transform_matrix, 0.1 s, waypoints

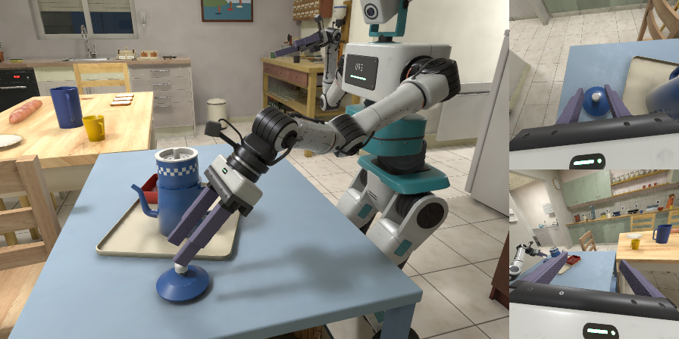R 287 -349 1202, 91 38 -19, 32 -90 -31, 128. L 725 524 919, 67 13 -73, 19 -98 0, 51. Camera 690 1012 1254, -18 -91 -38, -98 20 0
right matrix: 0.285 0.315 0.905 0.287 -0.221 -0.897 0.382 -0.349 0.933 -0.309 -0.186 1.202; gripper: 0.128
left matrix: 0.718 0.193 0.669 0.725 0.142 -0.981 0.130 0.524 0.681 0.001 -0.732 0.919; gripper: 0.051

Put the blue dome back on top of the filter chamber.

left matrix: 0.719 0.185 0.670 0.725 0.135 -0.983 0.127 0.523 0.682 -0.001 -0.731 0.896
